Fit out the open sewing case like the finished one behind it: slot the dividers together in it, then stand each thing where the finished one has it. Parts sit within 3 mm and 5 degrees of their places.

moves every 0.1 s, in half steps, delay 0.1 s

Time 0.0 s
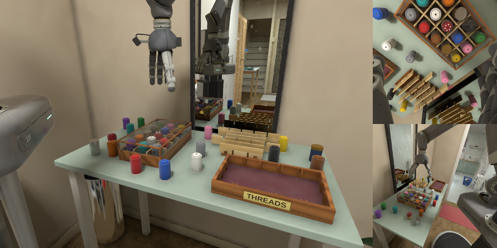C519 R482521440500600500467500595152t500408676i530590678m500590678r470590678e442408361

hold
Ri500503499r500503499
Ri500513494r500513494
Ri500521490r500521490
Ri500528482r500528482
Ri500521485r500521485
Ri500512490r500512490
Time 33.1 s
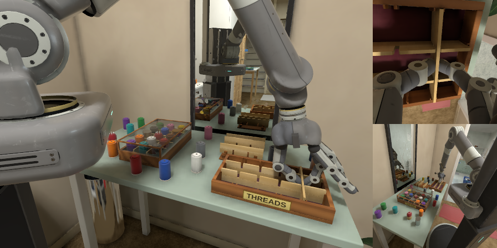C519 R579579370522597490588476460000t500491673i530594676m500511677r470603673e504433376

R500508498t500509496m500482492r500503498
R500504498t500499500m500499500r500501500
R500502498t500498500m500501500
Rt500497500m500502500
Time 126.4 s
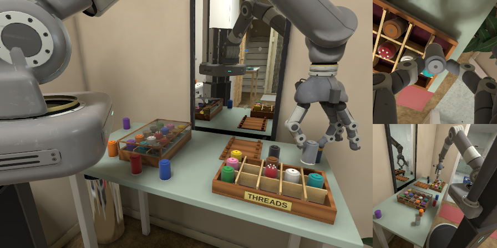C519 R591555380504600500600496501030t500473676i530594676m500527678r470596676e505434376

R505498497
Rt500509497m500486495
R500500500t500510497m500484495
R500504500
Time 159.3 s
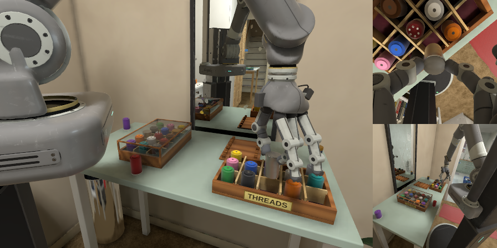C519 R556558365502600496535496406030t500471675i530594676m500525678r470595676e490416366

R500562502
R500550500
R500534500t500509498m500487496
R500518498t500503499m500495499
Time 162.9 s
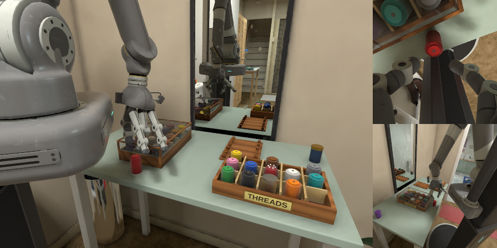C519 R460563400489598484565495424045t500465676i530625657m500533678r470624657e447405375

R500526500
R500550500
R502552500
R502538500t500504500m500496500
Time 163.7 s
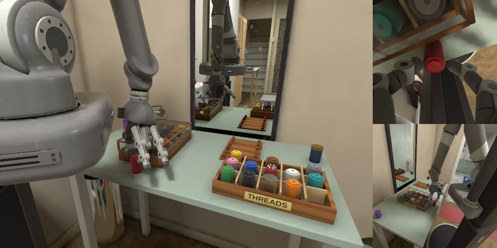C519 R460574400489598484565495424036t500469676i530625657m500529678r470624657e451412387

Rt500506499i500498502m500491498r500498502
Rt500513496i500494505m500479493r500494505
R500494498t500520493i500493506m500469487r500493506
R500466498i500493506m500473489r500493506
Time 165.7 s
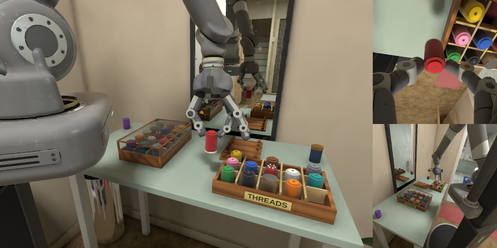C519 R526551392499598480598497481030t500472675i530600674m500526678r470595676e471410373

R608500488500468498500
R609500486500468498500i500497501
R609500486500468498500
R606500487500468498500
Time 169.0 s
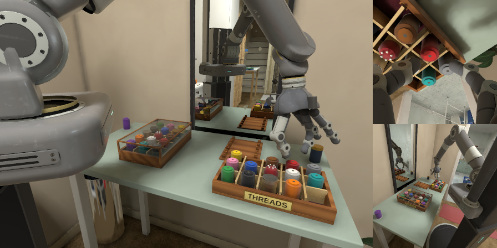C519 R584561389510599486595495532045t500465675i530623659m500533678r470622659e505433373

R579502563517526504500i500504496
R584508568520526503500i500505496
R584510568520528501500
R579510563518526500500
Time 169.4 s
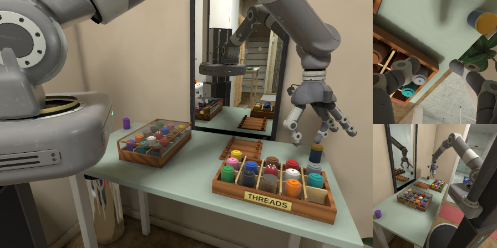C519 R601561403504600497599496511046t500464675i530622659m500534678r470625657e517450374

R572510559516524500500
R558508547515518498500
R543506533513514497500
R524502518
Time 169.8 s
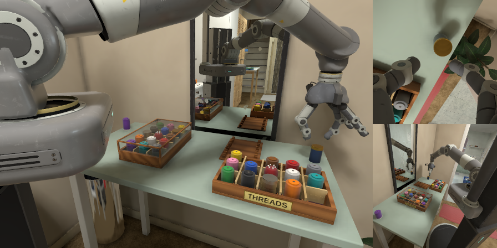C519 R615563415504600508600496495046t500464675i530625657m500534678r470625657e525468374

R509500506502502499500
hold
hold
R500526498
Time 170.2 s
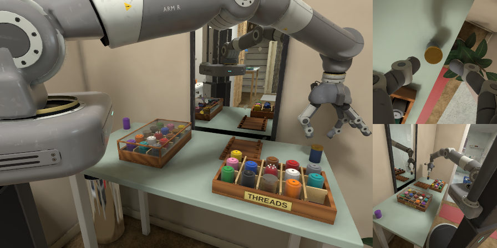C519 R617563416505599509600496493046t500464675i530625657m500534678r470625657e525470374

R500550500
R498554500
R500538500t500503500m500496500
R500522500t500504500m500495500
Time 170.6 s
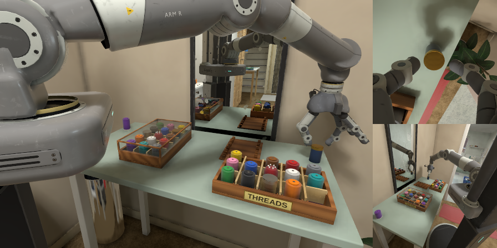C519 R617572416505599509600496493046t500464675i530625657m500534678r470625657e526475374

R502510500m500495500
Rt500504500m500495500
Rt500504500m500495500
Rt500504500
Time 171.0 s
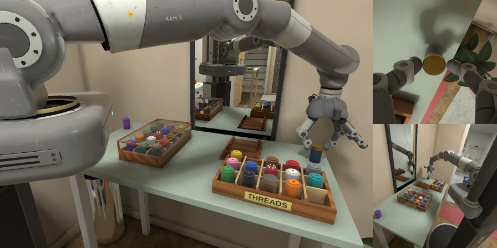C519 R617574416505599510600496493036t500469675i530625657m500528678r470625657e526476374

Rt500500501m500499500
R498496500t500507498i500497502m500488496r500497502
R496470499t500515495i500494505m500476491r500494505
R492440498t500519493i500493506m500471488r500493506
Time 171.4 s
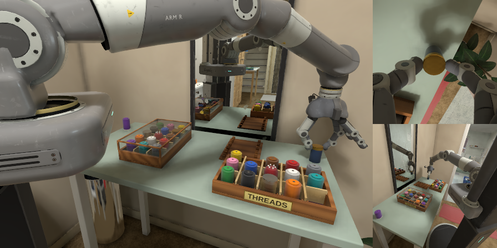C519 R617572416505599510600496493031t500470676i530622659m500525677r470622659e526474374

R479418493t500517494i500492506m500475490r500492506
R458418486500498500500i500492506r500492506
R437436478500490500500t500516495i500492506m500476491r500492506
R422460475500480502500t500515495i500492505m500477491r500492505
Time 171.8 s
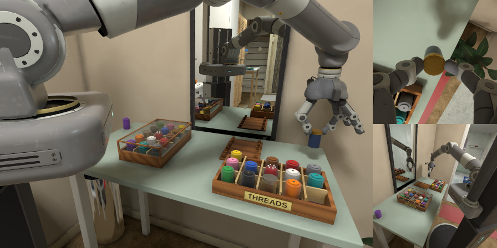C519 R609556413506599510600495496030t500471675i530613666m500524677r470613666e519452372

R410482472500476502500i500492505m500477492r500492505
R405496468500478502500i500492505m500478492r500492505
R401502467498480501500t500515496i500492505r500492505
R401504465498480501500i500492505r500492505
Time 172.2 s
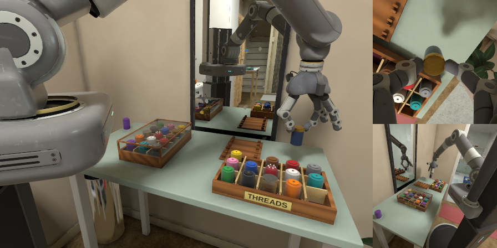C519 R588553407504599511599495513030t500471675i530604672m500524677r470604672e508432367

R401506467500480502500i500493504r500494503
R403506468499480504500
R405504466499482504500t500514496m500479493
R411504470500484502500t500513496m500480493r500498501
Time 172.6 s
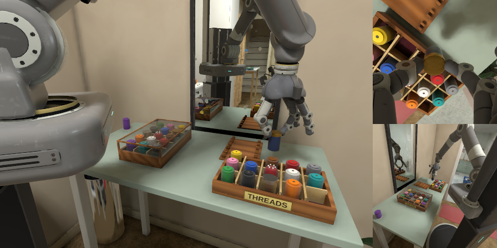C519 R564555399502599511596495529030t500471675i530598676m500525678r470598675e498420361

R430502476500486502500i500499500r500497501
R452502484500490502500t500512496m500481493
R477502492i500499500m500481494
R492500498500498502500i500498501
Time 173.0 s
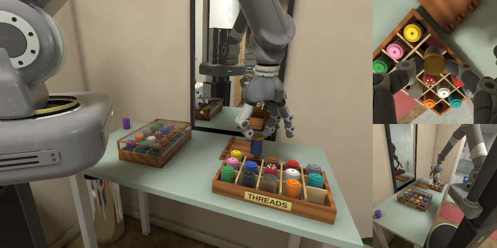C519 R555555396501599511594495534030t500471675i530596676m500525678r470594676e493415358

Rm500482494
hold
R500504498t500511497i500499500
R500520498
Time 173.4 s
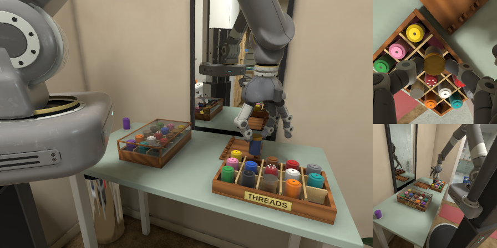C519 R555555396500599511594496535030t500471675i530595677m500525678r470594676e493415358

R500542500
R500558500
R500564500
R500552500
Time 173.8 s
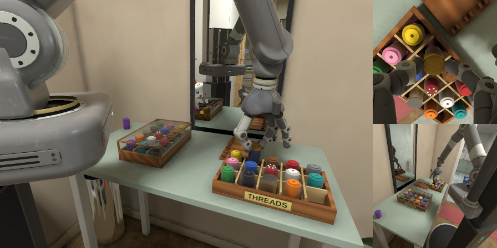C519 R555567396500599511594496535030t500471675i530594676m500525678r470594676e500421360

R500536500t500509498m500486496
R498518500t500503499m500495499
R498508500t500499500m500501500
Rt500498500m500502500
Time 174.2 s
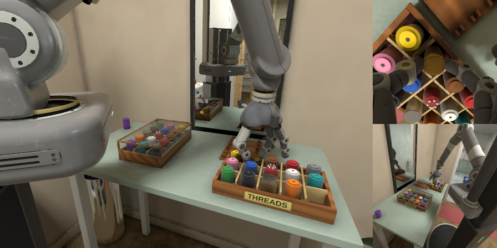C519 R555572396500599511594496535032t500470676i530594676m500526678r470594676e503424361

Rt500497500m500503500
R500502500t500496500m500504500
Rt500493500i500514493m500507500r500514493
Rt500493500i500517491m500505500r500520489
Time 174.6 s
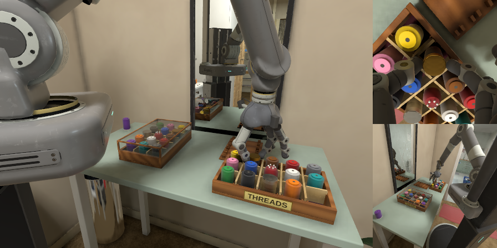C519 R555572396500599511594496535043t500466676i530600674m500532678r470601674e503424361

Rt500493500i500517490r500523485
R500488500t500498500i500516489r500515489
R498458500i500514489r500512491
R488434507i500512491m500498499r500508494
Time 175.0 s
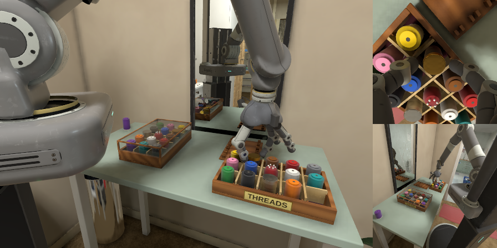C519 R555568396500599511594496535048t500462676i530618663m500533678r470620661e501422360

R464434528t500503500i500505496m500493499r500503498
R442454552t500500501i500503497m500499500r500501499
R425480564498500501500t500504500i500498501m500495499r500499500
R417496568496500499500t500501500i500502499m500504500r500501499
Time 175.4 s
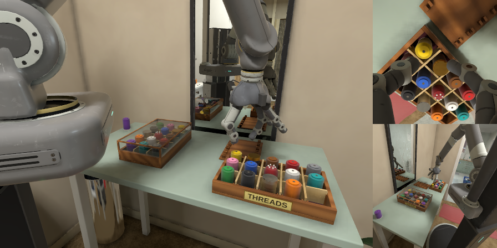C519 R543558405500599511594496535043t500463676i530623658m500530678r470622659e489414363

R417504570r500503497
R415504570m500504501
R415504570498500501500
R415502570r500504496
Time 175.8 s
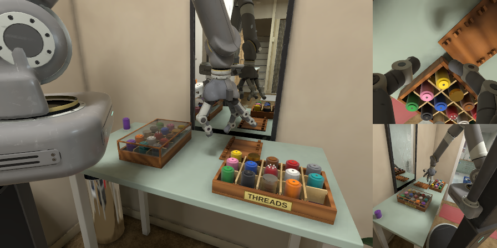C519 R525559421501600509594496535045t500464676i530625657m500533678r470622660e480413372

R417502570
R417502570498500500500
R415504570r500503497
R415504570
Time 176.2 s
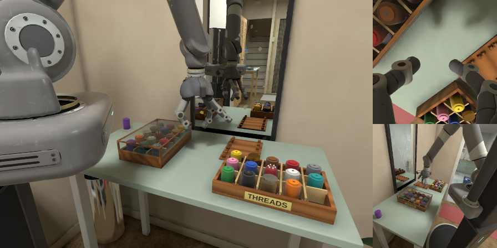C519 R506560436501600507594496534045t500464676i530625657m500533678r470622660e470413381

R417502570498498500500
R417502570
R415504570
R415504568500500498500r500503497
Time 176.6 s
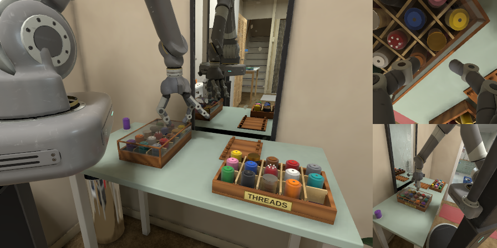C519 R487560452502600506594496535045t500464676i530625657m500533678r470621660e461416389

R415502568499500498500
R415502570498500500500
R414504572r500503497
R417502570500500500500
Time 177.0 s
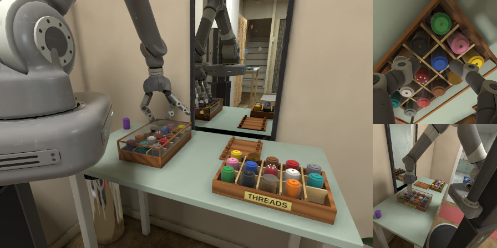C519 R468561467503600504594496535045t500464676i530625657m500533678r470620661e450420398

R417502568
R415504570498500500500r500503497
R417504570
R417502570r500503497
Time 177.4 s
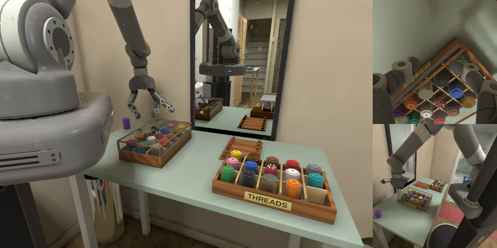C519 R450562483503600503594496535045t500464676i530625657m500533678r470618663e440428406

R415502568500498500500r500503497
R417502568r500503497
R420504567500500500500
R428504558r500505496
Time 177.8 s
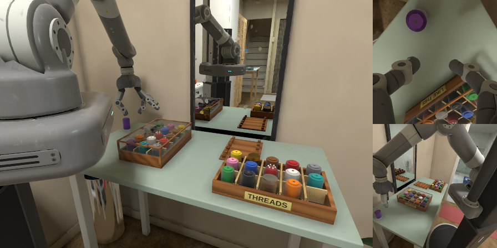C519 R431562498504600502594496535045t500464676i530625657m500533678r470615665e431439414

R446502544500500500500r500506495
R466500529500500500500
R485500513r500505496
Rr500505496
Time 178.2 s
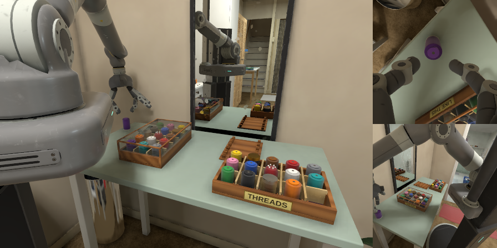C519 R423563505504600501594496535045t500464676i530625657m500533678r470619662e427446418

hold
Rr500504496
Rr500503497
R500500500
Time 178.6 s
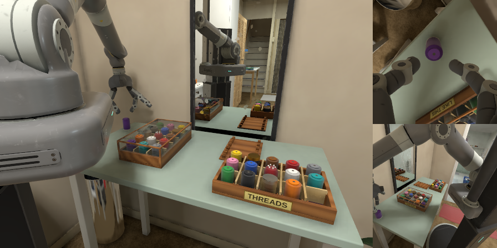C519 R423563505504600501594496535045t500464676i530625657m500533678r470623658e427446418

R500520500
R501544502
R501550502
R500542500t500502500m500497500
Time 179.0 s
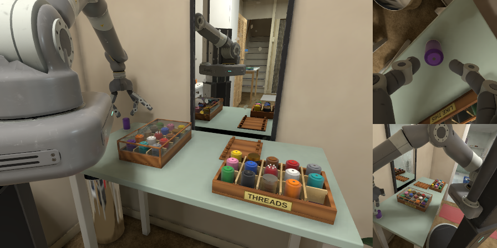C519 R423570505504600501594496535045t500464676i530625657m500533678r470625657e427450420

R499524498t500505500m500495500
R500512498m500495500
Rt500505500m500495500
Rt500505500m500495500
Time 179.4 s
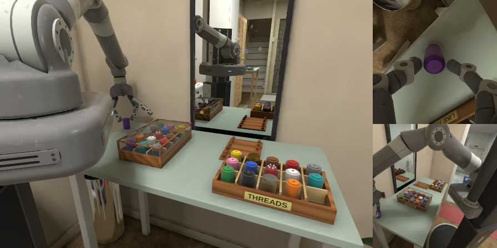C519 R423574505504600501594496535036t500469676i530625657m500528678r470625657e427452421

Rt500501500m500499500
Rt500506498i500498502m500489496r500498502
R500496500t500513496i500493506m500478492r500493506
R500472500t500518494m500473489
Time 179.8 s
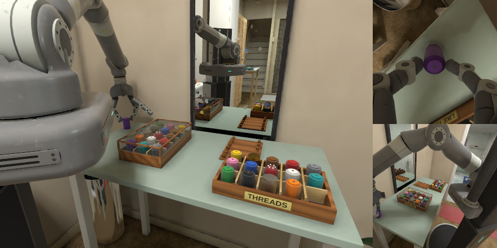C519 R423574505504600501594496535031t500471675i530623659m500525677r470623658e427452421

R500442498t500517494i500493506r500492506
R506416491t500518494i500492506m500475491r500492506
R516404483t500517494i500492506m500476491r500492506
R538420464t500516495i500492506r500492505
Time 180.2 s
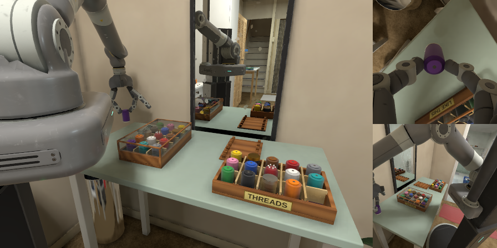C519 R425557504504600502594496535030t500471675i530613666m500525677r470613666e428441415

R559446443i500492505m500477492r500492505
R573474429r500492505
R578490426t500515495i500497502r500492505
R578500426i500496502m500477492r500492505
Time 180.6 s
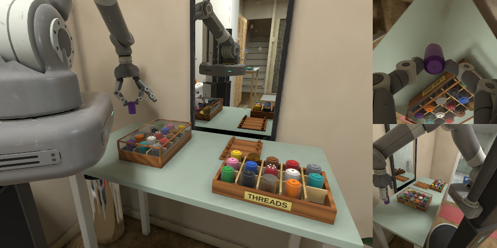C519 R439550489504600502593496535030t500471675i530606671m500525677r470604672e435427405

R578500425i500495503m500478492r500493503
R578500425i500497502
R578500425i500497501r500497501
R578500425r500497501
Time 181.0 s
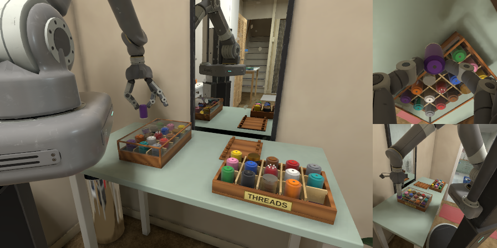C519 R457550473504600502594496535030t500471675i530602673m500525677r470597675e443418396

R578500426i500499500
R578500427t500514496i500497501
R578500427i500496502
R578500425
